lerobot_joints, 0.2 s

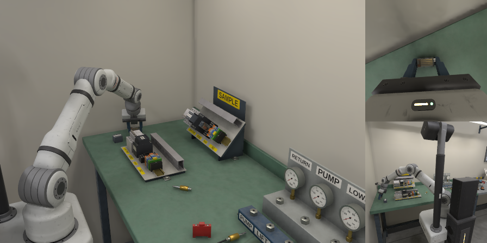R joints -47 49 71 13 40 -31, 539 570 899, 13 36 -92, 94 -34 0, 46. Torso joints 452. Base. Camera 24 -1026 1595, 41 84 -37, 90 -44 -1
{"j1.pos": -47.4, "j2.pos": 48.7, "j3.pos": 71.3, "j4.pos": 13.1, "j5.pos": 39.8, "j6.pos": -31.4, "grip.pos": 42, "t1.pos": 451.9, "forward.pos": 0.0, "left.pos": 0.0, "turn_left.pos": 0.0}

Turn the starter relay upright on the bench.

{"j1.pos": -46.8, "j2.pos": 47.4, "j3.pos": 70.4, "j4.pos": 14.2, "j5.pos": 42.9, "j6.pos": -35.8, "grip.pos": 31, "t1.pos": 451.9, "forward.pos": -0.1, "left.pos": 0.0, "turn_left.pos": 0.0}
